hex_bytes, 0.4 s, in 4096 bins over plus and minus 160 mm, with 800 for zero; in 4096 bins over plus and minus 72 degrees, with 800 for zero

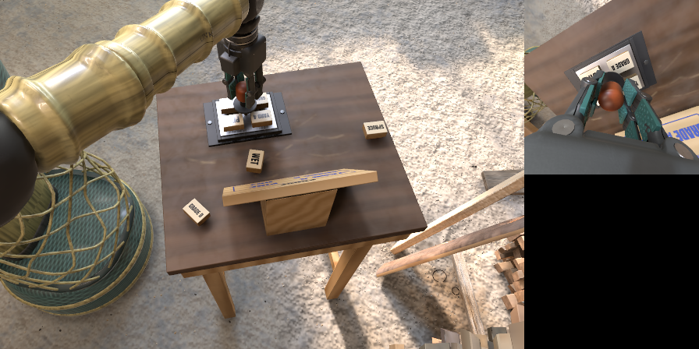R -45 659 578, 0 100 0, 84 0 -54, 33. Base. Camera 753, -1 87 49, 100 1 0

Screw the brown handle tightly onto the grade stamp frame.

808800871800800800D05800800800
